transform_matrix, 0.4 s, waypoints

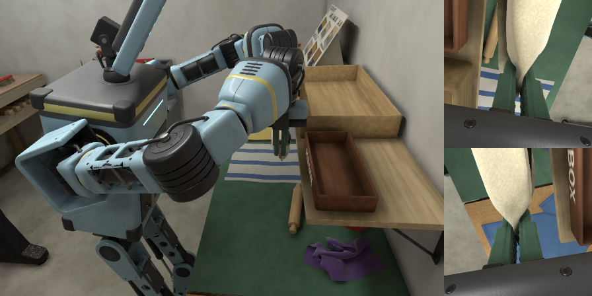R 469 -128 442, -1 0 -100, 100 -1 -1, 5. L 471 53 441, 0 1 -100, -100 3 0, 7. Base. Camera 444 -759 833, -16 84 -52, 99 13 -8
right matrix: 0.011 1.000 -0.005 0.469 1.000 -0.011 -0.002 -0.128 -0.002 -0.005 -1.000 0.442; gripper: 0.005
left matrix: -0.031 -1.000 0.003 0.471 -0.999 0.031 0.009 0.053 -0.010 -0.003 -1.000 0.441; gripper: 0.007
base: 0.000 0.000 0.000

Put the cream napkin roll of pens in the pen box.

right matrix: 0.011 1.000 -0.005 0.469 1.000 -0.011 -0.001 -0.129 -0.001 -0.005 -1.000 0.442; gripper: 0.004
left matrix: -0.031 -1.000 0.003 0.471 -0.999 0.031 0.009 0.053 -0.010 -0.003 -1.000 0.442; gripper: 0.006
base: 0.003 -0.007 0.000
